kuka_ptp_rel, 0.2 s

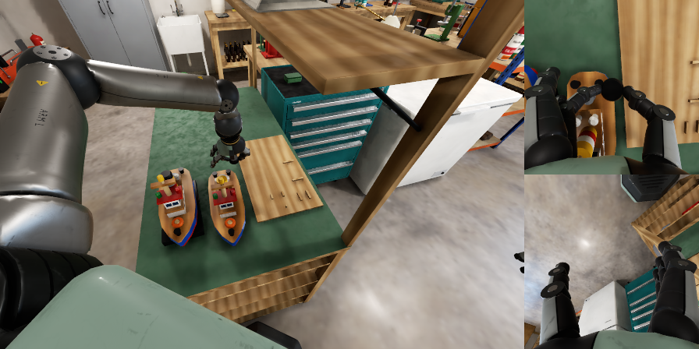R joints 1 131 10 126 -70 38 46, 379 -396 1179, 0 1 -100, 0 100 1, 126, tips 0 -75 145, 23 74 147, 0 74 147, -23 74 147. L joints 108 46 -121 100 -68 -13 -99, 614 337 984, 32 20 -93, 48 -88 -2, 29, tips 0 25 144, 23 -79 145, 0 -21 146, -23 -79 145. Torso joints 785. Base. Head 22 47. Camera 129 29 1510, 63 25 -74, 37 -93 0

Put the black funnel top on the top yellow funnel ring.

R: PTP_REL {A1 -0.06, A2 0.01, A3 0.00, A4 -0.05, A5 0.02, A6 -0.01, A7 -0.03}
L: PTP_REL {A1 4.73, A2 5.23, A3 -0.34, A4 10.31, A5 -2.11, A6 -0.42, A7 -0.64}
L: GRIP(14.1)
